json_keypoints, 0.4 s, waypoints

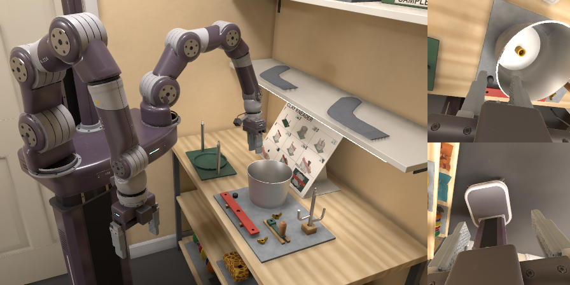R 318 -144 259, 0 0 -100, 0 -100 0, 94. L 210 553 194, 18 -7 -98, 91 -36 19, 36. Base. Camera 894 -563 882, -56 69 -45, 78 63 1
{"right": {"points": [318.4, -143.5, 379.4, 318.3, -86.6, 259.3, 318.3, -200.6, 259.4]}, "left": {"points": [187.9, 561.6, 311.6, 235.1, 543.2, 199.3, 184.3, 563.2, 188.5]}, "base": [0.0, 0.0, 0.000]}

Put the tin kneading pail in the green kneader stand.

{"right": {"points": [318.4, -144.0, 379.3, 318.3, -87.0, 259.3, 318.3, -201.0, 259.3]}, "left": {"points": [203.9, 560.2, 234.1, 250.1, 542.1, 121.3, 199.1, 561.7, 111.0]}, "base": [-0.1, 0.0, 0.000]}
